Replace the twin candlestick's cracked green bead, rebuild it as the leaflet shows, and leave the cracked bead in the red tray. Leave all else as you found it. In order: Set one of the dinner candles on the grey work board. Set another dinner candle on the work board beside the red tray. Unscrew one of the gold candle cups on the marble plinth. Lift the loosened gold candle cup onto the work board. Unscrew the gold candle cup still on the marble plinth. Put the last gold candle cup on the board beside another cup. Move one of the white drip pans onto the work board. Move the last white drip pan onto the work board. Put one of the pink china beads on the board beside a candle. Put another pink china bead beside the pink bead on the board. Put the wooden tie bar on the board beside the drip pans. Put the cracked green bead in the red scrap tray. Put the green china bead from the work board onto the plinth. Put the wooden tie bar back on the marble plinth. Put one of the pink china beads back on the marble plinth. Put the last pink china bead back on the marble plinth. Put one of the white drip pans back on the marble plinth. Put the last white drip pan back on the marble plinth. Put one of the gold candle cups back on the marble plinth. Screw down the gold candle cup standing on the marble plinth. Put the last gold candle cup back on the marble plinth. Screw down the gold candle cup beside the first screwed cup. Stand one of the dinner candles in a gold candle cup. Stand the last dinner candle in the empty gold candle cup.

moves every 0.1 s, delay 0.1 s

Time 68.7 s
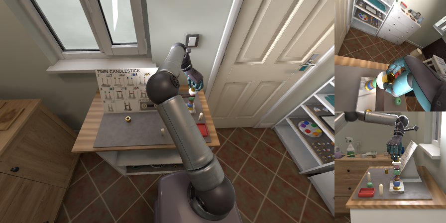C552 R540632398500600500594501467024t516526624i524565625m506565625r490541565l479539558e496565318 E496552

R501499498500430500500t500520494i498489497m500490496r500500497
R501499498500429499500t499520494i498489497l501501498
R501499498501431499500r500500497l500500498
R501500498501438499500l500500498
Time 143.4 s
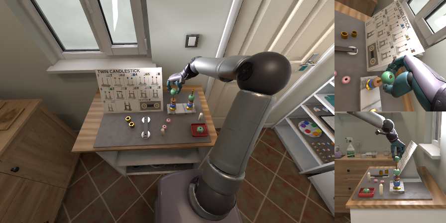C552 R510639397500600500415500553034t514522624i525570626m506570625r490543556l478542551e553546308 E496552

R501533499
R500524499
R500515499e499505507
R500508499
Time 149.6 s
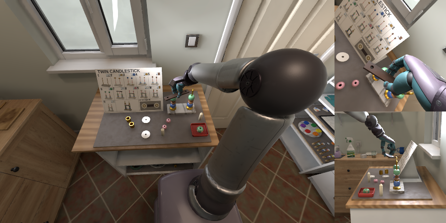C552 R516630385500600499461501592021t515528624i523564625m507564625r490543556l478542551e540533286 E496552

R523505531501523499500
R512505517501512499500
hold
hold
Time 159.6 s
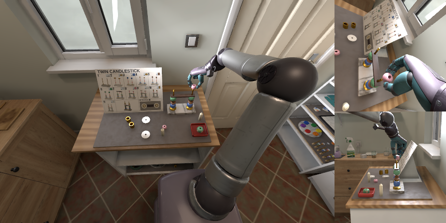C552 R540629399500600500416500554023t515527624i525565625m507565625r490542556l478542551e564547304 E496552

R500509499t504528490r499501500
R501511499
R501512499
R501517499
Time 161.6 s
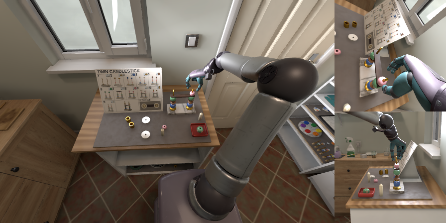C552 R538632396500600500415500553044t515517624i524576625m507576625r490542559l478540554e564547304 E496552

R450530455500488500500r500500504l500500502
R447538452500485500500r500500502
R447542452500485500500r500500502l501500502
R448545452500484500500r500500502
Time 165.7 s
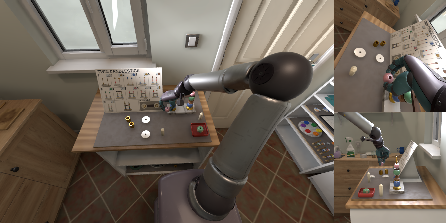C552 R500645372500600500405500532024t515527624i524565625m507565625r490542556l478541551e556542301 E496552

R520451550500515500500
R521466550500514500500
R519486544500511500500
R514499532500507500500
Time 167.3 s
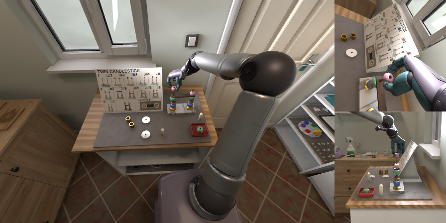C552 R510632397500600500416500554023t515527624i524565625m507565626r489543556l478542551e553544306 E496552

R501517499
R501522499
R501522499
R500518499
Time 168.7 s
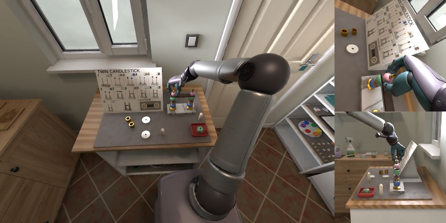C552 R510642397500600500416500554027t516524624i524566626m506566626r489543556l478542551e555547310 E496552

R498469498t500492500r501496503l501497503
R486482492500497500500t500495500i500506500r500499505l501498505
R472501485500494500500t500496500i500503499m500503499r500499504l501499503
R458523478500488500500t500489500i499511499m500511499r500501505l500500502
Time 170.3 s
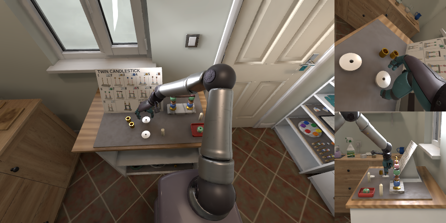C552 R464676374500600500400500496066t515506624i524587625m506588625r490540566l479539559e541568332 E496552

hold
hold
R503507500
R504514500
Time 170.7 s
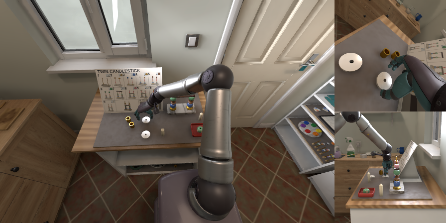C552 R463677373500600500400500495066t515506624i524587625m506588625r490540566l479539559e541568333 E496552

R504515500
R502511500t500507500i500493500m500494500
R501506499t500513500i500487500m500488500
Rt500513500i500487500m500488500
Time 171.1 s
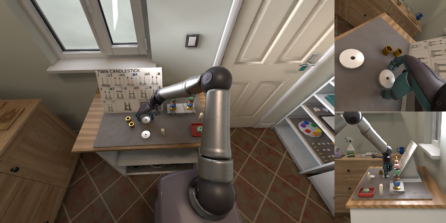C552 R464681374500600500400500495064t515507624i524585625m506586625r490540566l479539559e541571335 E496552

Rt500501500i500499500m500500501
R501500499t501510499i499497499m500499499r500500499l500500499
Rt502521497i498492499m500494498r500500497l501500497
Rt502528494i498487498m499488497
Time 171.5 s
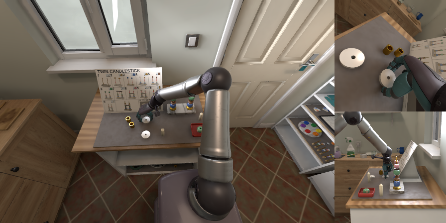C552 R464682374500600500400500495050t515514624i524579625m507579625r490540566l479539559e541572335 E496552

Rt502525494i499486498r500500497l501501497
Rt502527493i499482497m500485496r500500497l501501497
R501498499m500486497
R501495499r500500497l500500498
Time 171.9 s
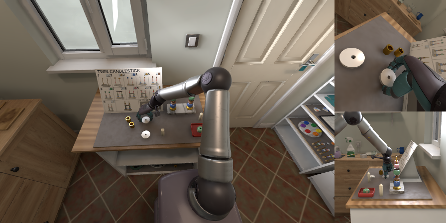C552 R464682374500600500400500495046t516517624i524579625m506578625r490540562l479540555e541572335 E496552

R501489499t502528493l500500498
R501480499r500501497l500500498
R506470498500501500500
R515459496500502500500
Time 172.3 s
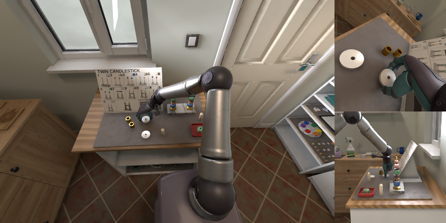C552 R464679374500600500400500495046t515516624i524578625m506577625r490540559l479540553e542570334 E496552

R529452494500505500500r499501498l500501499
R543448493500509500500
R555448495500513500500
R562450499500515500500r500502499l500501499
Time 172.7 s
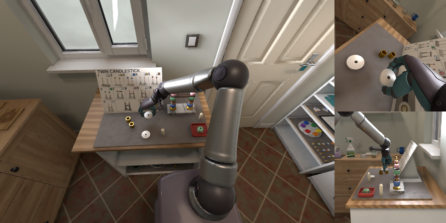C552 R472664372500600500400500500046t515516624i524578625m506577625r490542556l479541551e548559325 E496552

R565453505499516500500e522466452
R566456510499516500500
R566458515499516500500
R567461519500516499500
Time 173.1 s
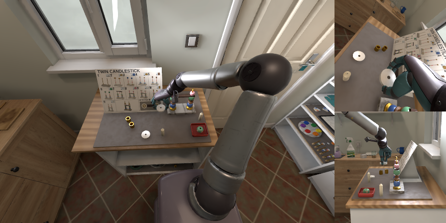C552 R493648374499600500402499519046t515516624i524578625m506577625r490543556l478542551e556546308 E496552

R566463524500516499500
R566465529500517500500
R565468533500516500500
R564472538500515500500
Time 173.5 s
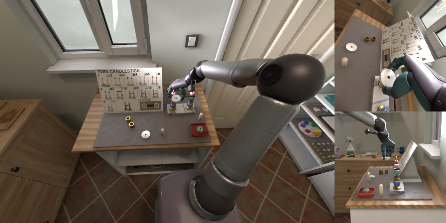C552 R516635382500600500407500538046t515516624i524578625m506577625r490543556l478542550e560542299 E496552

R557482538500513500500
R546496534500509500500
R532504525500506499500
R517505513
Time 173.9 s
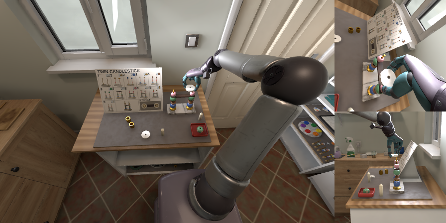C552 R536628395499600500415499552046t515516624i524578625m506577625r490543556l478542550e564545301 E496552

hold
hold
hold
hold
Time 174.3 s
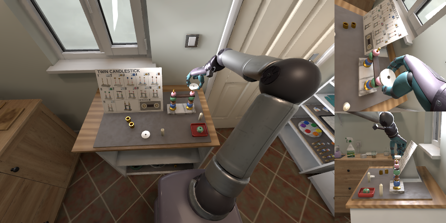C552 R540629398500600500416500554046t515516624i524578625m506577625r490543556l478542550e565547303 E496552

hold
hold
R499499499
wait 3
R500501499
R500504499
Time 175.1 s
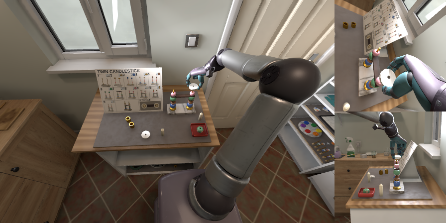C552 R540629398500600500416500554046t515516624i524578625m506577625r490543556l478542550e565547303 E496552

R501507499
R501508499
R501508499
R500508499
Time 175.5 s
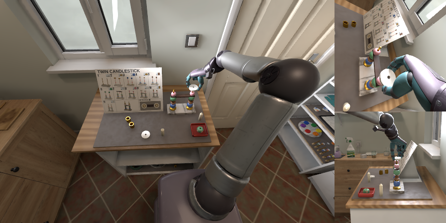C552 R540632398500600500416500554046t515516624i524578625m506577625r490543556l478542550e565547304 E496552

R500508499
R500509499
R500510499
R500511498
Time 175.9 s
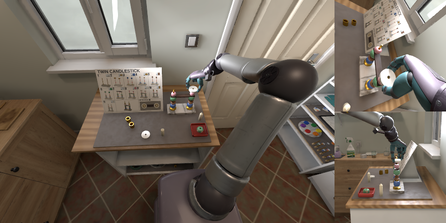C552 R540635398500600500416500554046t515516624i524578625m506577625r490543556l478542550e566548305 E496552

R500509498
R500506499
hold
hold
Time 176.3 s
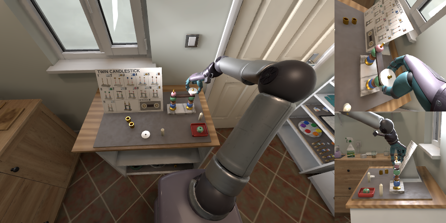C552 R540638398500600500416500554046t515516624i524578625m506577625r490543556l478542550e567549306 E496552

hold
R500497499t501522496i498487498m500491498
R500492499t500507499i499496499m500497499
R500483499t500499500i500501500m500501500
R497475496t500497500i501503500m500503500
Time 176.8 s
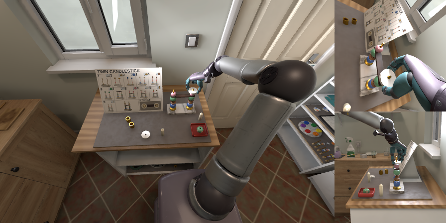C552 R540637398500600500416500554048t515515624i524578625m506578625r490543556l478542550e567549306 E496552

R485480484500498501500t500496500i500505500m500505500
R469491469500496501500t500490500i500511500m500510500r500498504l500499504
R454506456500491500500t500492500i500507500m500507500l500499503
R445515450500487500500t500495500i500503500r500498507l501498506
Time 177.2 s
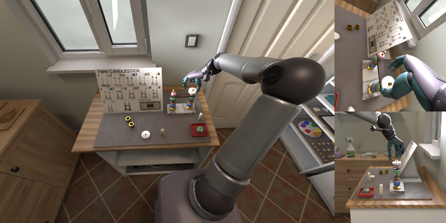C552 R533632392500600500414499552064t515508624i524587625m506586625r490542558l478541552e564545301 E496552

R441522448500483500500t500499500r500499504l500500503
R439525449500482500500t500501500r500500504l500500503
R438528450500481500500r500500502l500500502
R438529452500480500500r500500502
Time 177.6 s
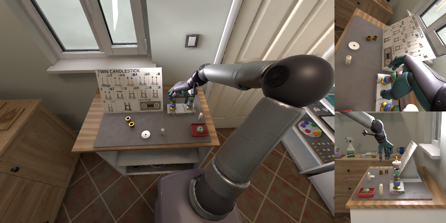C552 R513639375500600500406500534067t515506624i524588625m506588625r490541563l478540557e560541297 E496552

R438531453500480500500r500500502
R438533456500480500500l501500501
R438536458500480501500r500499501
R438539461500481501500
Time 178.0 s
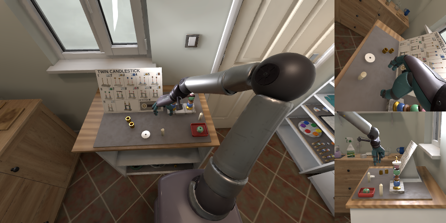C552 R492650360500600500401500511067t515506624i524588625m506588625r490541566l479540559e558543302 E496552

R440544464500482501500l500499501
R444549468500483500500
R457550476500487500500
R471546484500491500500
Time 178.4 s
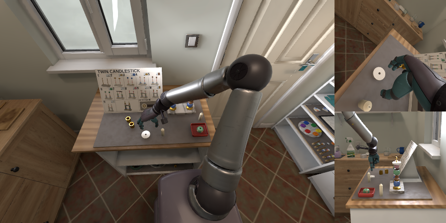C552 R471666348500600500401500489067t515506624i524588625m506588625r490540566l479539560e551551316 E496552

R485531492
R494515496
hold
hold
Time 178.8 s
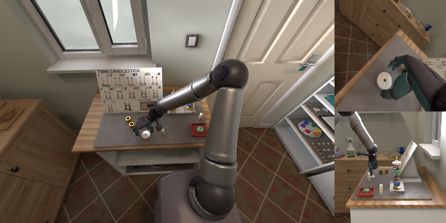C552 R465677345500600500401500484067t515506624i524588625m506588625r490540566l479539560e546560326 E496552

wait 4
R502499500
Re499498499
hold
hold
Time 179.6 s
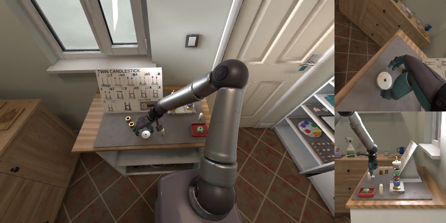C552 R466677345500600500401500484067t515506624i524588625m506588625r490540566l479539560e546560326 E496552

R501499499
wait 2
R501507499
R502514500
R502516500
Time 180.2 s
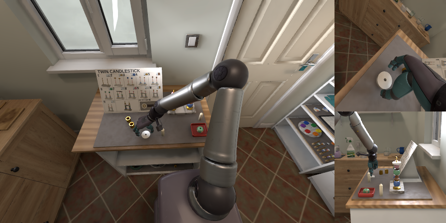C552 R466677345500600500401500484067t515506624i524588625m506588625r490540566l479539560e545560327 E496552

R501512500t500506500i500493500m500494500
R501507499t500512500i500487500m500488500
Rt500512500i500488500m500488500
R501501499t500501500i499500500m500497500
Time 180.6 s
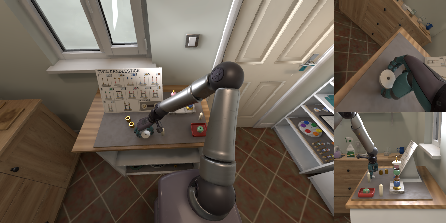C552 R466682345500600500401500484055t515512624i524581625m506582625r490540566l479539560e545564329 E496552

Rt501506499i499499499m500499499r500501499l500500499
Rt502518497i499493499m500495498r500500497l501500497
Rt502528494i499487498m500489497
Ri499487498m500488497r500500497l501501497
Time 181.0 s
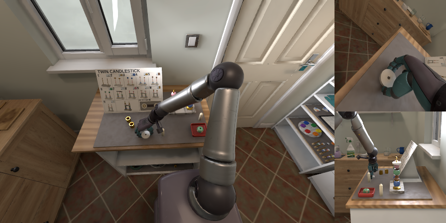C552 R466682345500600500401500484048t515516624i523579625m506579625r490540565l479539558e545564330 E496552

Rt502528494i499483498m500485497r500500497l501501497
R501498499r500500497
R501495500r500500497l500500498
R501489499t502529493i498485497r500500497l500500498
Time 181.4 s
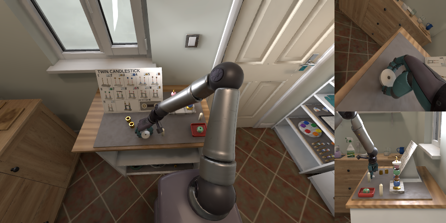C552 R466682345500600500401500484046t515516624i524577625m506577625r490540561l479540555e545564330 E496552

R501481499
R505471504r500501498l500501498
R512461512500503500500
R521452523500508500500
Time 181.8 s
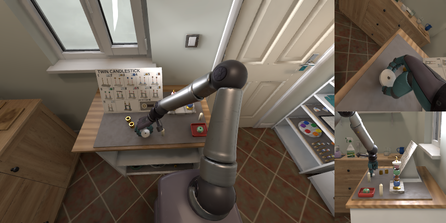C552 R466677346500600500401500484046t515516624i524577625m506577625r490540558l479540552e546560326 E496552

R529446532500514500500t503529493r499501499l500501499
R534443538500518500500e511468460
R537443542500520500500e507471460
R539445543500522500500r500502499e504475464
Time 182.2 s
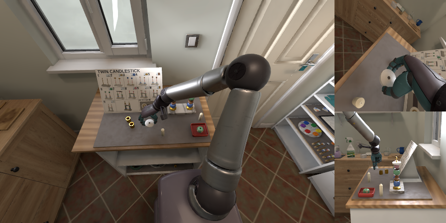C552 R475660356500600500400500497046t515516624i524577625m506577625r490541557l478541551e550550315 E496552

R541447545500522500500e502480469
R542450547500522500500e500485475
R544453548500522500500
R545457550500522500500
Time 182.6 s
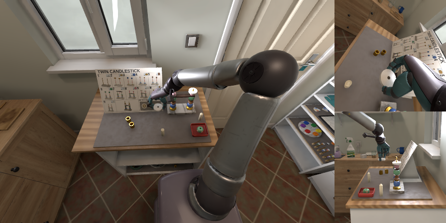C552 R488641372500600500403500523046t515516624i524577625m506577625r490543556l478542551e551542303 E496552

R547462552500522500500
R544475549500519500500
R537492541501514500500
R526503528501508500500
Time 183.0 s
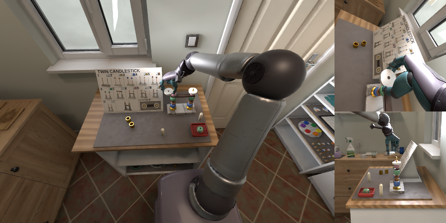C552 R504628389500600500412500547046t515516624i524577625m506577625r490543556l478542551e552541302 E496552

R514505514501504500500
R505502505
hold
hold
